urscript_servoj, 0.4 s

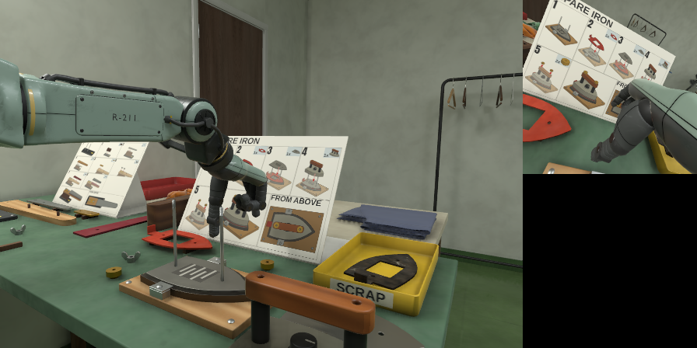R joints 13 21 68 8 -43 5, 759 -101 931, 20 14 -97, 94 -30 15, 68, tips 19 -3 149, 19 116 150, 8 52 89, -13 48 80. Torso joints 823. Base. Camera 165 -450 1108, 89 44 -12, 44 -90 0
servoj([0.2187, 0.3742, 1.1874, 0.1314, -0.7516, 0.0811])
rq_move(104)
set_thumb([0.019, -0.003, 0.149])
set_index([0.019, 0.116, 0.150])
set_middle([0.008, 0.052, 0.089])
set_ring([-0.013, 0.048, 0.080])
set_torso([0.823])
set_base([0.000, 0.000, 0.0000])

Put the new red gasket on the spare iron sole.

servoj([0.0328, 0.4141, 1.1565, -0.0606, -0.8298, 0.2338])
rq_move(79)
set_thumb([0.019, -0.012, 0.148])
set_index([0.019, 0.124, 0.149])
set_ring([-0.013, 0.049, 0.079])
